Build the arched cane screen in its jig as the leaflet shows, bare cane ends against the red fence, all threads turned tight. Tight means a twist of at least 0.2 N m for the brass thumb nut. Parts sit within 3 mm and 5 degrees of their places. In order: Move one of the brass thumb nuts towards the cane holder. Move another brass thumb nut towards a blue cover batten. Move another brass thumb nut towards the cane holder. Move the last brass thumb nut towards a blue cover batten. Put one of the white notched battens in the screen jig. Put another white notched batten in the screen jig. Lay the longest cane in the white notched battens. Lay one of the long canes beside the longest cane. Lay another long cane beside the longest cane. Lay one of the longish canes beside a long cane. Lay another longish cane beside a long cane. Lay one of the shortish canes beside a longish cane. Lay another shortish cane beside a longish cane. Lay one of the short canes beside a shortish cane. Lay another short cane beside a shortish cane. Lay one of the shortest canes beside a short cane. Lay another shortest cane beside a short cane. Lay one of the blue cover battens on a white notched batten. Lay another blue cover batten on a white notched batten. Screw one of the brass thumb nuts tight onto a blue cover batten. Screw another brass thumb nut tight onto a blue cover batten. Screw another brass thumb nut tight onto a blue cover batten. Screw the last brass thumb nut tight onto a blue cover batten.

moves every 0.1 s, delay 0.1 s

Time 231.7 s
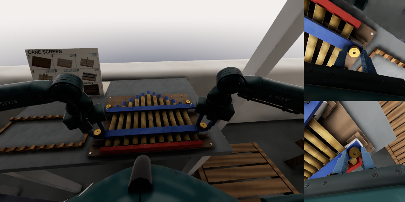C542 R555592315500600500596500472033e622544282 L446592307500600500411500454034e378535274 E496542

R500500500501439501500 L500500500500439500500e501497500
R500500500500439501500 L500500500500439500500
R500500500500439500500e500497501 L500500500500439501500
R500500500501439500500 L500500500500439500500
R500499500501439501500 L500500500500439500500
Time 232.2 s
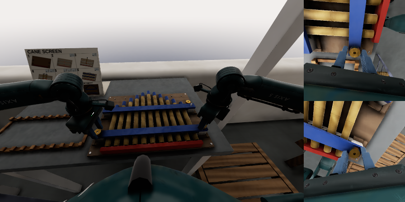C542 R555592315500600500559500581033e622543282 L446591307500600500513500401034e378534274 E496542

R500500500500439501500 L500500500500439500500e501496500
R500500500500439500500 L500500500500439501500
R500500500500439500500 L500499500500439501500
R500500500500439501500 L500500500500439500500
R500500500500439501500e501498499 L500500500501439500500
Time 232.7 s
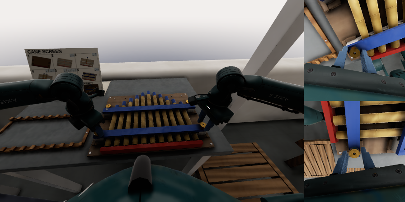C542 R555592315500600500454501589033e622544282 L446591307500600500595500468034e378533274 E496542

R500500500501439501500 L500500500500439501500
R500500500501439501500 L500500500500439501500e501495501
R500501500500439500500 L500500500500439500500
R500500500500439500500 L500499500500439500500
R500500500501439501500e499497500 L500500499500439500500
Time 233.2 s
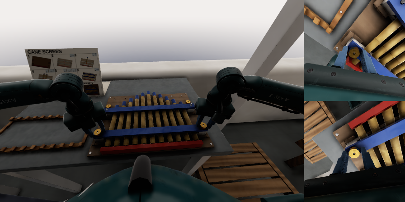C542 R555592315500600500400500498033e622544282 L446591307500600500571500571034e378532274 E496542

R500500500501439501500 L500500500500439501500
R500499500501448500466 L500500500500447501466
R500500500500489500500 L500500500500488500500e499498499
R500500500499533500500 L500500500500533500500
R500500500499556500500 L500500500500556500500
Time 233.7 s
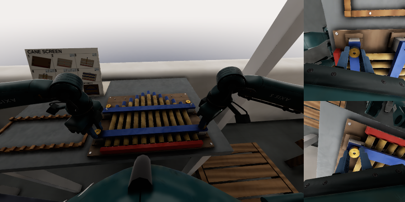C542 R555592315500600500409500457025e622544282 L446591307500600500535500594025e378532274 E496542

R500500500499560499500 L500500500500561500500
R500500500499561499500e500498500 L500500500500561499500e500500499
R500500500500561500500 L500500500500561499500
R499500500500561500500 L500500500500561500500
R499500500499561499500 L500500500500561500500
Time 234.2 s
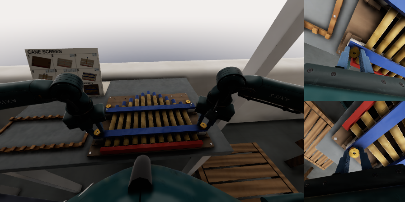C542 R555592315500600500421500561025e622544282 L446591307500600500599500511025e378533274 E496542

R500500500499561499500 L500500500499561499500e499499499
R500500500499561499500 L500500500500561499500
R500500500500561500500e499497500 L500500500500561500500
R500500500500561499500 L500500500500561500500
R500500500499561499500 L500500500500561500500
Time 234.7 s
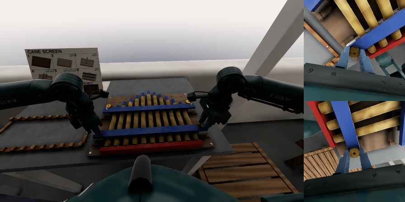C542 R555592315500600500520500598025e622544282 L446591307500600500554500416025e378533275 E496542

R500500500499561500500 L500500500500561500500
R500500500500561500500 L500500500500561500500e500499500
R500500500500561500500 L500500500500561500500
R500500500499561500500 L500500500500561500500
R500500500499561500500 L500500500500561500500
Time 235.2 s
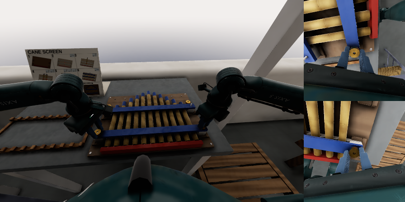C542 R555592315500600500597500526025e622544282 L446592307500600500448500414025e378534274 E496542

R500500500499561500500e500498500 L500500500500561500500e499499499
R500500500499561500500 L500500500500561500500
R500500500499562500500 L500500501500562500500
R500500500499561499500 L500499501500561500500
R500500500499561499500 L500499500500561500500e501500501
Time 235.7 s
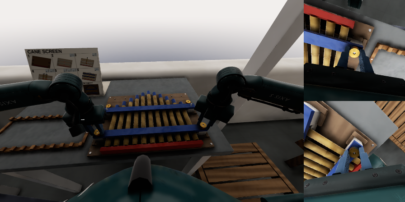C542 R555592315500600500566500425025e622544282 L446591307500600500400500508025e378535274 E496542

R500500500500557499500 L500500500500557500500
R500500500500490500500 L500500500500490500500
hold
hold
hold
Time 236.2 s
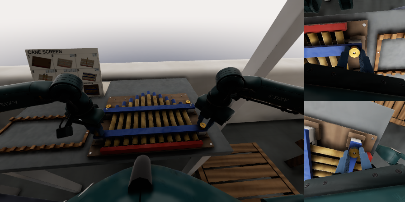C542 R555592315500600500555500417025e622545282 L446592307500600500402500520025e378536274 E496542

hold
L500500500500506500500
L500500500500512500500
L500500500500516500500
L500500500500497500500
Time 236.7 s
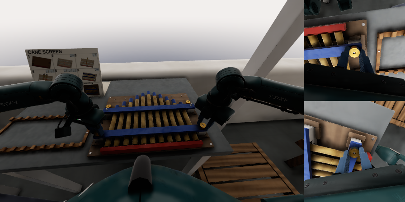C542 R555592315500600500555500417025e622545282 L446592307500600500405500533026e378536274 E496542

hold
hold
hold
hold
L500500500500506500500
L500500500500513500500
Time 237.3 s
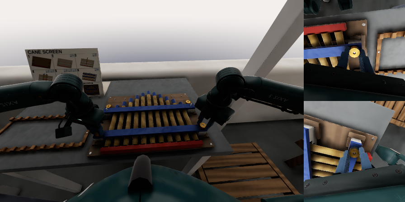C542 R555592315500600500555500417025e622545282 L446592307500600500404500527025e378536274 E496542

L500500500500517500500
L500500500500517500500
L500500500500511500500
L500500500500505500500
hold
